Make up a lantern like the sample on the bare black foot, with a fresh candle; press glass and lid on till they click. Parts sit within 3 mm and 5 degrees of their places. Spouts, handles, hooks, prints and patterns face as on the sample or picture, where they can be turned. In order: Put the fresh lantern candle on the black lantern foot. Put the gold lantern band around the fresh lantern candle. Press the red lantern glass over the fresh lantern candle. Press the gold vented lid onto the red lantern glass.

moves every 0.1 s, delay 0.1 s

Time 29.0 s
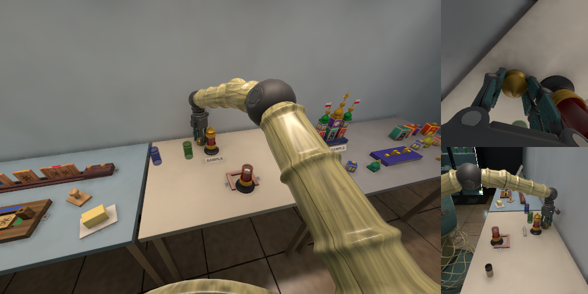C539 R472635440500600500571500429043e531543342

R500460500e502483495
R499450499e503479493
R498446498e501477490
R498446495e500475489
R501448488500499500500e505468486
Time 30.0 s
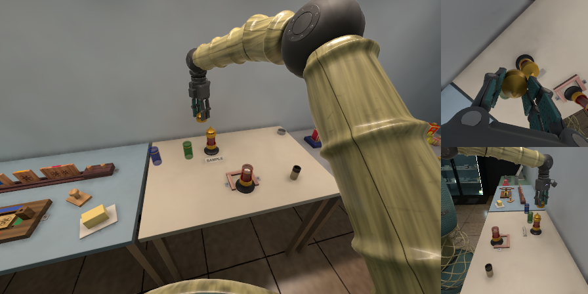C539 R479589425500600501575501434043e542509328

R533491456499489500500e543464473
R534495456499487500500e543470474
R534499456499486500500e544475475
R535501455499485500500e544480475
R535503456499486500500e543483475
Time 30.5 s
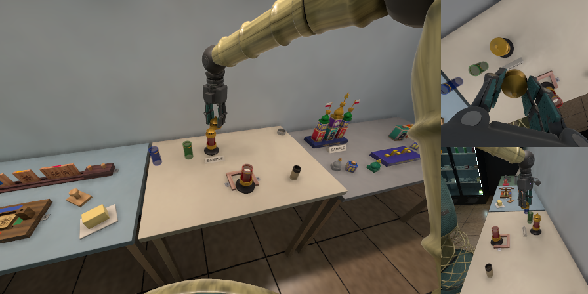C539 R497585401500600501588501453043e565490313

R535505456499486500500e543486476
R535508457499487499500e542489476
R534510457499489499500
R534514458499491500500
R533518459499493500500
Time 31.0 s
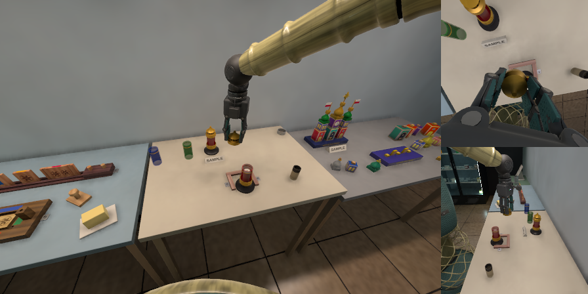C539 R517589377500600501597500475043e588481299

R527524466499496500500e527500486
R521529474499498500500e519504495
R511528486e507505502
R504521495e499505506
R500511499e498503505
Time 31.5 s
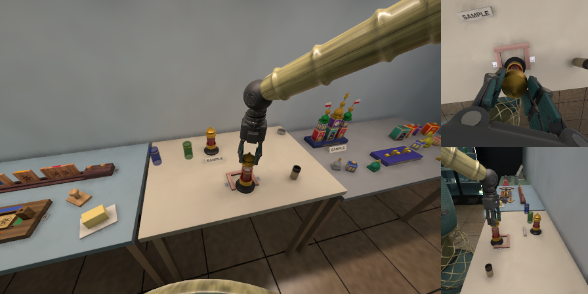C539 R528603364499600500598501481043e601481292

hold
hold
hold
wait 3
R499500500
hold
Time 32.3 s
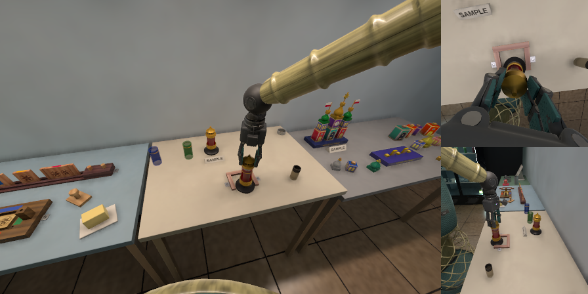C539 R528605363499600500598501481043e600482293

hold
hold
R500505500
R500510500
R500511500
R500509500
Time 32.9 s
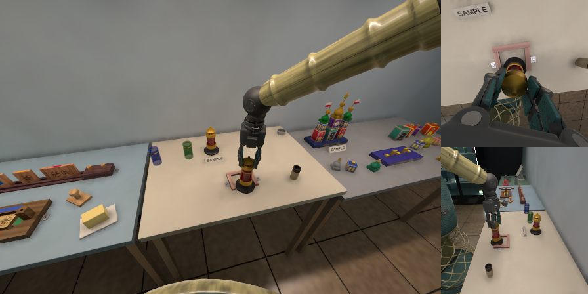C539 R528607364500600500598500481043e600482295

R500508499
R500509499
R500510500
R500513500e499506508
R500517500e499507509
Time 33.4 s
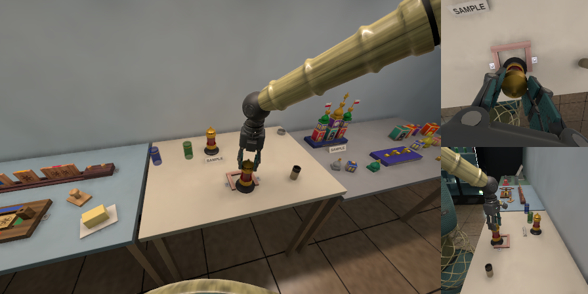C539 R528610364500600500598500481043e599483296

R500518500
R500519500
hold
hold
R500509500
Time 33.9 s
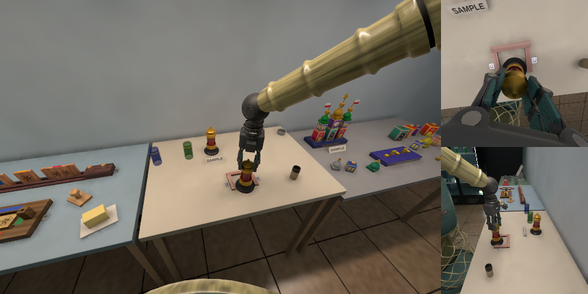C539 R528611364500600501598500481043e598484298

R500501500
R500496500
R500493500
R500493500
hold
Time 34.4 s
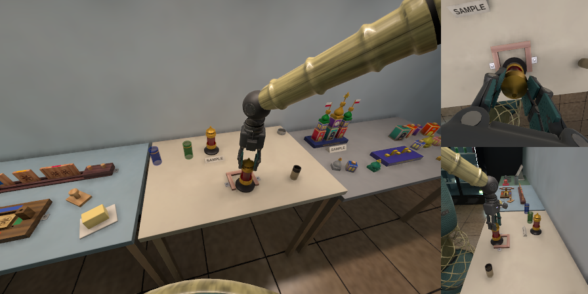C539 R528609364499600500598501481043e599483295

R499498500
hold
hold
hold
R500504500
R500507500500500500540e500504505
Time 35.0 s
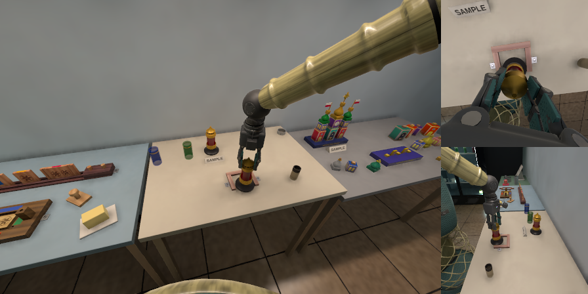C539 R528609364499600500598501481043e599483295

R500505500500500500540e501503503
R500500500500500500540e501501500
R500499499500500500531
R499499500500500500528
R500493500
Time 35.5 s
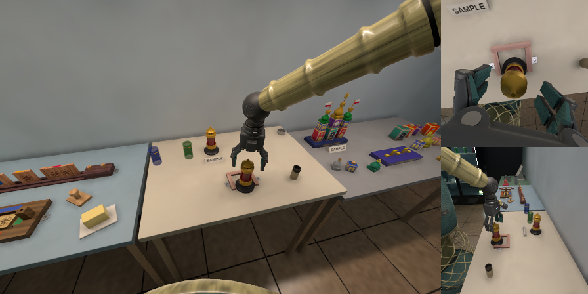C539 R528610364499600500598501481099e599483296

R500485500
R500475499
R500468500e506492486
R500467500e507493486
R500470501e505494488
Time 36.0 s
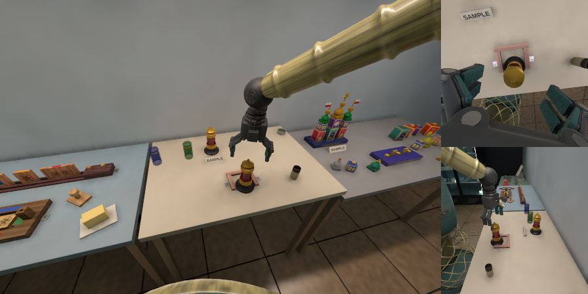C539 R528598364499600500598501481112e601481291

R499478500500500499500e502496491
R499485500e501497494
Re501498497
R500498500
hold
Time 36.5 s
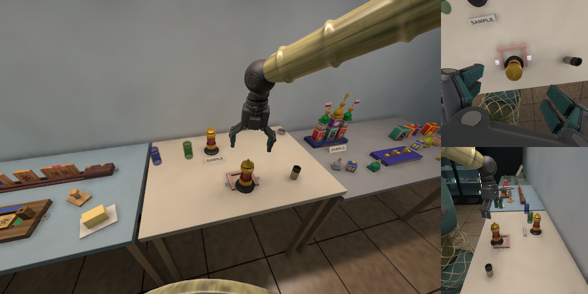C539 R528589363500600500598500481112e603478287

hold
hold
hold
hold
hold
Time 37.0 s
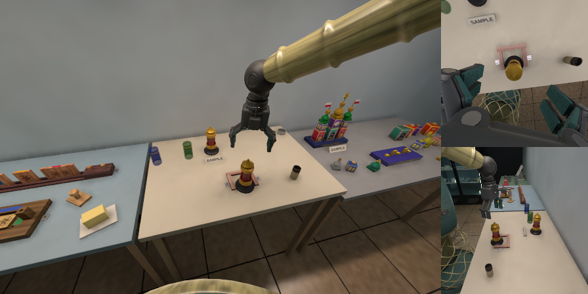C539 R528589363500600500598500481112e602478287

hold
hold
hold
hold
hold
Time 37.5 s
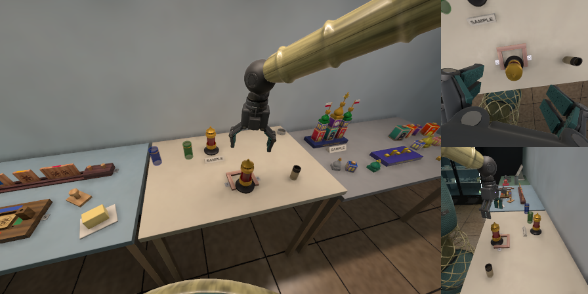C539 R528589363500600500598500481112e602478287

done
